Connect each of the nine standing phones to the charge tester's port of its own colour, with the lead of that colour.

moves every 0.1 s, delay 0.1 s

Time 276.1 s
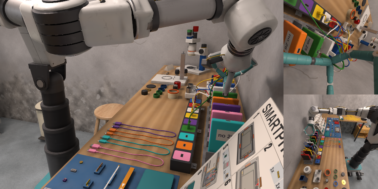C522 R569556417518565574530425559000t500496664i506502667m492503667e464507357

hold
hold
hold
R499503501500500498500
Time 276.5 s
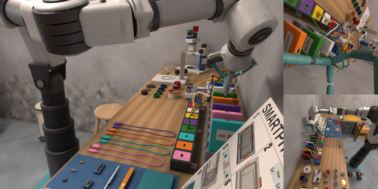C522 R569556417517565574529425560000t500496664i506502667m492503667e464507357

R498507501
R499508501499500498500
R500504502
R501501503
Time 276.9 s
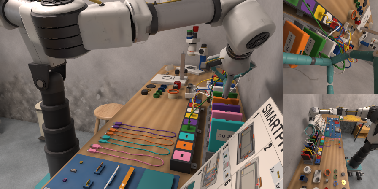C522 R569558417518565573528425560000t500496664i506502667m492503667e463508356

R501501504
R501501504
R501502504
R502502504
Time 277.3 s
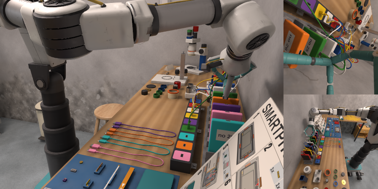C522 R570559418518565573528425560000t500496664i506502667m492503667e464509357

R502502504
R501501504
hold
hold
